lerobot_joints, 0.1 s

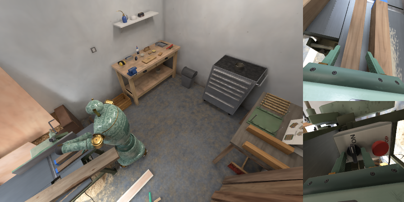R joints 37 30 -99 69 -94 -65 86, 427 -77 630, 72 69 0, 0 0 -100, 42. L joints 115 19 -133 138 100 -125 31, 407 217 857, 52 50 -69, 69 -72 0, 72. Torso joints 247. Base. Camera -526 711 2236, 7 -65 -75, -100 -1 -8
{"right_j1.pos": 37.2, "right_j2.pos": 30.4, "right_j3.pos": -99.3, "right_j4.pos": 68.8, "right_j5.pos": -94.1, "right_j6.pos": -65.4, "right_j7.pos": 85.9, "right_grip.pos": 38, "left_j1.pos": 115.0, "left_j2.pos": 19.2, "left_j3.pos": -133.4, "left_j4.pos": 137.7, "left_j5.pos": 99.9, "left_j6.pos": -124.6, "left_j7.pos": 30.8, "left_grip.pos": 65, "t1.pos": 247.1, "forward.pos": 0.0, "left.pos": 0.0, "turn_left.pos": 0.0}

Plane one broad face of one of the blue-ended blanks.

{"right_j1.pos": 37.2, "right_j2.pos": 30.3, "right_j3.pos": -99.3, "right_j4.pos": 68.8, "right_j5.pos": -94.1, "right_j6.pos": -65.4, "right_j7.pos": 86.0, "right_grip.pos": 38, "left_j1.pos": 113.3, "left_j2.pos": 17.9, "left_j3.pos": -134.4, "left_j4.pos": 136.3, "left_j5.pos": 99.0, "left_j6.pos": -124.7, "left_j7.pos": 31.7, "left_grip.pos": 65, "t1.pos": 247.1, "forward.pos": 0.0, "left.pos": 0.0, "turn_left.pos": 0.0}
